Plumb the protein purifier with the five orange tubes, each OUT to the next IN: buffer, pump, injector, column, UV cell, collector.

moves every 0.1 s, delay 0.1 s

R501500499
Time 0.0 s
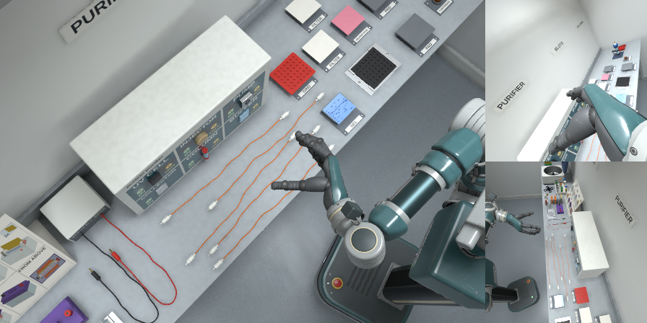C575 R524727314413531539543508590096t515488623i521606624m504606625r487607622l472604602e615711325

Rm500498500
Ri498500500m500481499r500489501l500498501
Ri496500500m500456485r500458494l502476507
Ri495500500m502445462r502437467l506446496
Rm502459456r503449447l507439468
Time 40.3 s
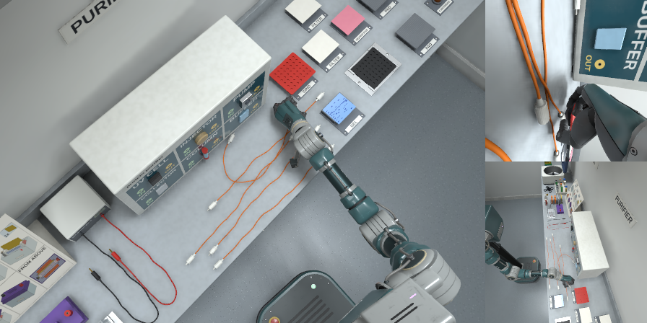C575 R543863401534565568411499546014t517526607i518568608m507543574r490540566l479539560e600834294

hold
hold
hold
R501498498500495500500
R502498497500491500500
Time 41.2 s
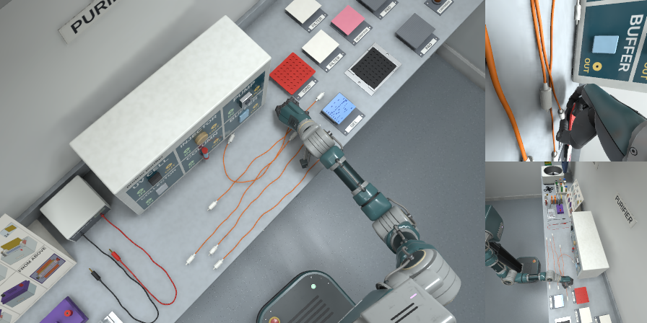C575 R544863400523565573405498532014t517526607i518568608m507543574r490540566l479539560e609832297

R499507498
hold
hold
hold
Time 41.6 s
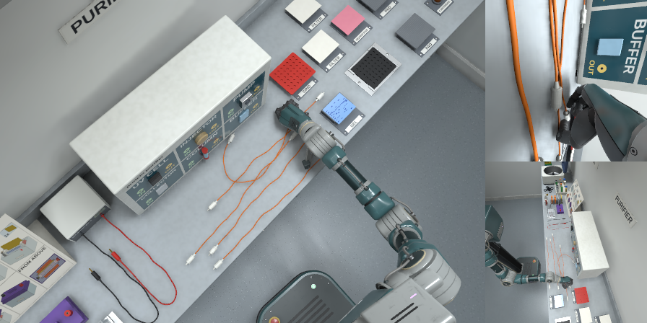C575 R543865400522565573404498530014t517526607i518568608m507543574r490540566l479539560e611832297

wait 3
R500499500
hold
R500499499
hold
Rt500503500i500497500
R500500498t500505500i500495500
R500501498i500495500
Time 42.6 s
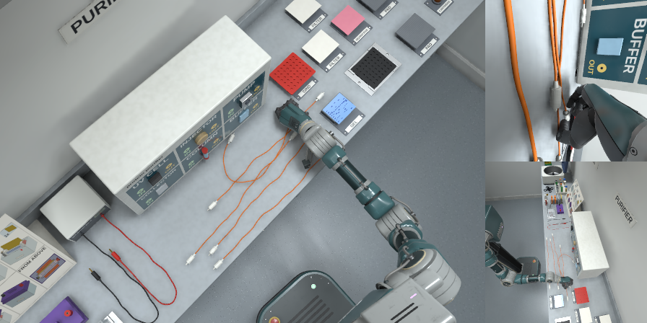C575 R544865401522565573404498530014t517527607i518567608m507543574r490540566l479539560e611832297

Ri500495500
R500500499i501495500
Rt501502500i501495500
Rt501502500i501495500
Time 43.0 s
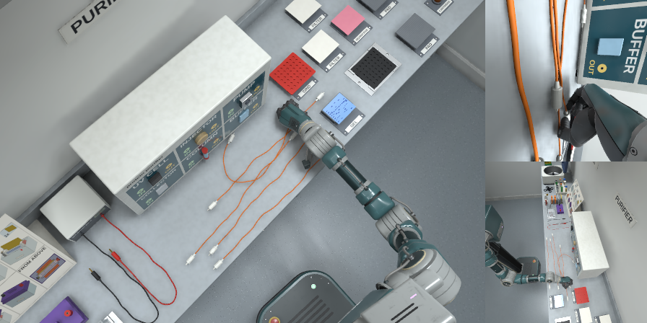C575 R543866400521565573404498530006t517531607i518561608m507543574r490540566l479539560e610832297

Rt500503500i500495500
Rt500500499i500498499
Rt501504497i501496497m500500498r500500498l500500498
Rt501507496i501493495m500500497r500500497l501500497
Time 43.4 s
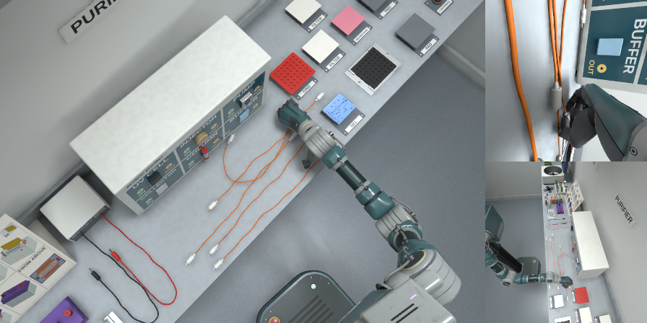C575 R543866400521565573404498530003t517532607i518558608m507543574r490540566l479539560e610832297

R500498498t501511495i502490494m500500497
R500490498t502518490i504483489m500500497r500500497l501501497
R500477499500499500500t503521487i505480485m500500497r500500497
R499461500500497500500t502517490i504483489m500500497l500500498e508492511
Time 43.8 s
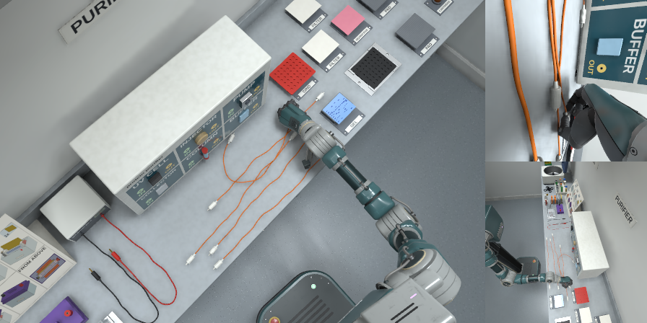C575 R543864400522565573404498530002t518534606i518558608m507543571r490540563l479540557e611831297

R496448499500495500500t501512493i503487492m500500497r500500497l500500498
R494440498500490500500t500510494i502489493m500500497l500500498
R491437498500485500500m500500497r500501497l500501498
R491436498500483501500t500513493i503486492m500500497l500501498
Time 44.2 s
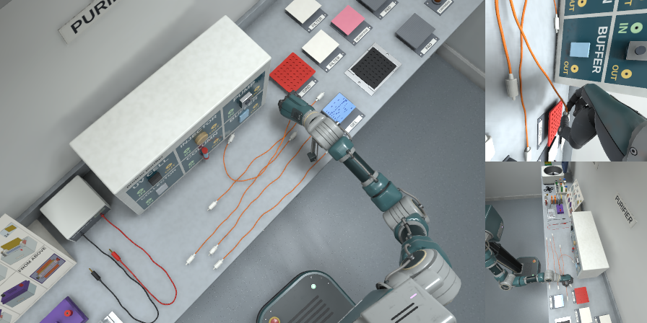C575 R541841400513565575402499518002t518534606i518558608m507543566r491540559l479540554e619823308

R489436498499481501500t501515491i504484489r499501498l500501498e515467533
R489436498499480501500t501518489i504482487m500501498r499501499
R488435498500480501500t502520487i505480485l500501499
R489435498500481501500t502522485i505478483m500501499r500502499
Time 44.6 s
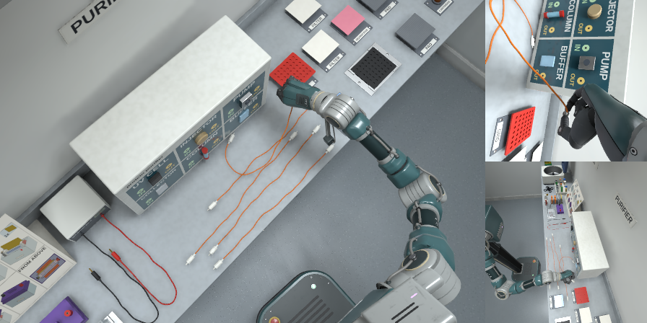C575 R537817399494565576400498494002t518534606i518558608m507544564r490541557l478541552e623812318

R489435499499481501500t502523484i505477482e489468527
R489435499499480501500t503525483i506475481e481470525
R488435498499480501500
R488436498500481501500
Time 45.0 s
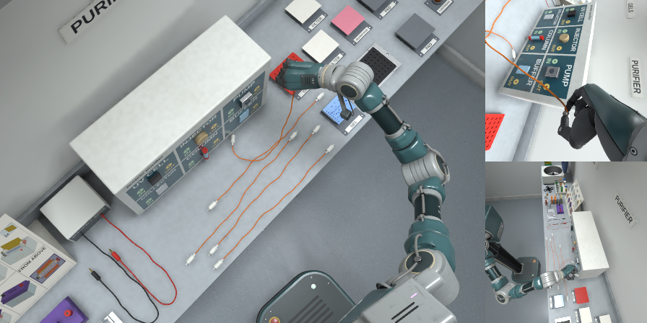C575 R531786399469565570408497462002t518534607i519558608m507545563r490543556l478542551e617795332

R489436498500481501500
R489436498499481501500
R488436497499481501500
R484439492499481501500t501524484i505477482m500501500
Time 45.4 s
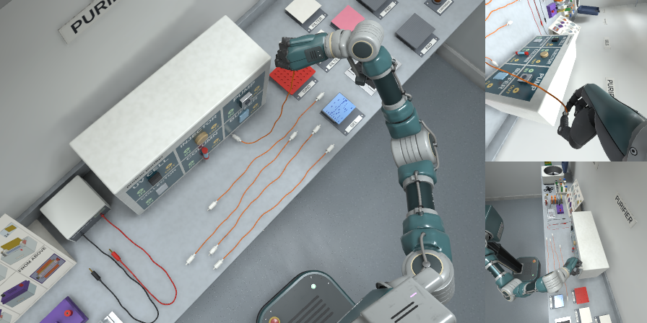C575 R525759398450565557423496437002t519534607i518557609m507545563r490543556l478542551e603776341

R481447484498482503500t500520487i504480485m500501499r500501499l500500499
R476474469496488505500t500516491i504483489m500501498r500501498l500501498
R472504456493495507500t500512493i503487491l500500499
R471524452492501508500t501513492i503485490m499500500r499500500
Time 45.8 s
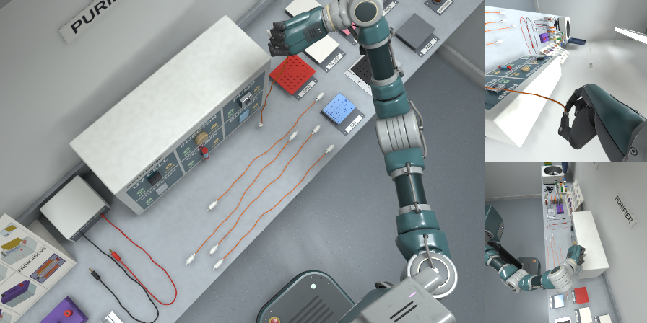C575 R516743388436564542439490422003t517534607i518558609m507546561r490544555l478543550e593771342

R473531452491503508500t501516490i504483488m500500501
R474534451491503508500t502519489i505481486l501500501
R473534451492503507500t502521487i505479484r500500501
R473533451492503507500t502517490i504482487
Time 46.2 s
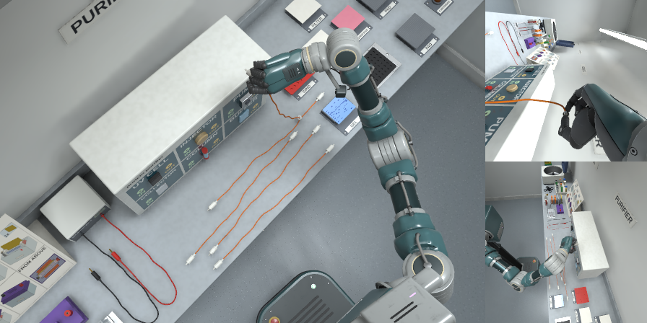C575 R504756368430561536438473427003t517534607i518558609m507546562r489544555l478542550e594793335

R474534451491502508500t501513493i503486490r500500499
R478539455491503508500t501512494i503486491r500500499
R485544463490503509500
R503550483490503509500
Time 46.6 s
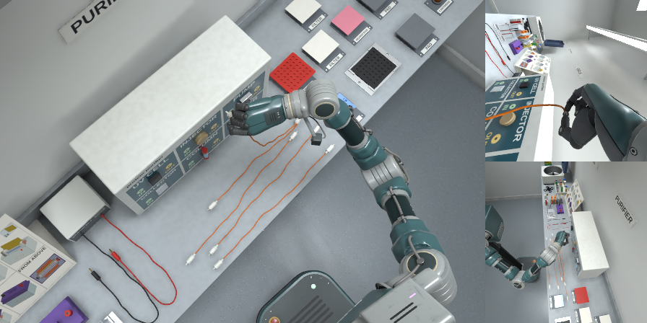C575 R493772348425558532439456434003t517534607i518557609m507546562r490543555l478542550e596812323

R520553504490503509500
R529553518491503508500
R530551525491503507500
R523552527493503506500
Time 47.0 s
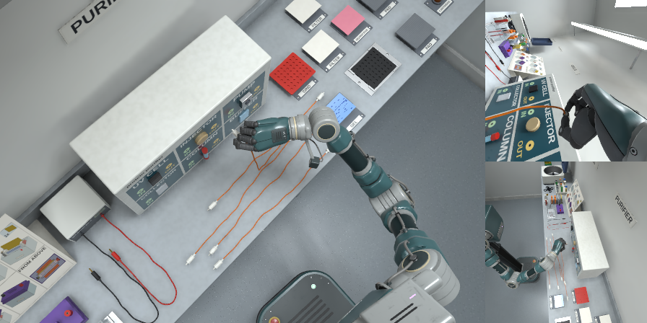C575 R502794351419552527443439445003t517534607i518557609m507546562r490544555l478542550e608825308

R513552528495502504500t501514493i503485490r500500501
R496542528497501502500t502516491i504483488m500499501
R482528528t502519489i504481486
R478514522t503521487i504479484
